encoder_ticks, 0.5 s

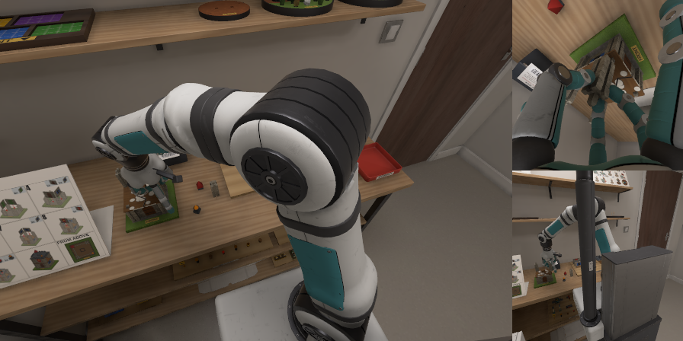R joints -40 13 107 -15 46 -41, 510 322 165, 31 1 -95, -2 100 1, 23, tips 0 -19 146, 96 -31 142, 11 16 146, -11 17 146, -96 -31 142. Torso joints 624. Base. Head -18 49. Camera 15 165 716, 62 -20 -76, -30 -95 0
1587,2200,3264,1873,2576,1581,23,0,-19,146,96,-31,142,11,16,146,-11,17,146,-96,-31,142,624,0,0,2048,1847,2610

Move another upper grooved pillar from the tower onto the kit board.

1708,2117,3363,1911,2536,1436,8,0,-8,141,90,-29,145,7,9,142,-7,10,142,-92,-30,144,624,0,0,2048,1848,2609
